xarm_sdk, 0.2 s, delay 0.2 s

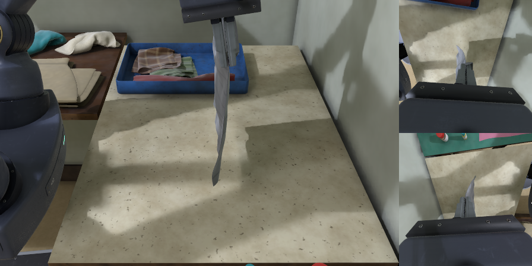R 509 -131 328, 16 -2 -99, -98 12 -16, 3. L 540 121 329, 16 -2 -99, 98 -12 16, 2. Base. Camera 399 -711 611, 9 80 -59, 99 -11 0
right.set_servo_cartesian([508.9, -131.0, 328.1, -171.0, 0.0, -96.7])
right.set_gripper_position(20)
left.set_servo_cartesian([540.3, 121.1, 329.5, 170.9, 0.1, 83.2])
left.set_gripper_position(12)
base.move(0.0, 0.0, 0.0)

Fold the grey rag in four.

right.set_servo_cartesian([554.9, -136.0, 309.0, -169.0, -0.2, -96.7])
right.set_gripper_position(25)
left.set_servo_cartesian([585.4, 115.4, 309.6, 169.2, 0.1, 83.3])
left.set_gripper_position(21)
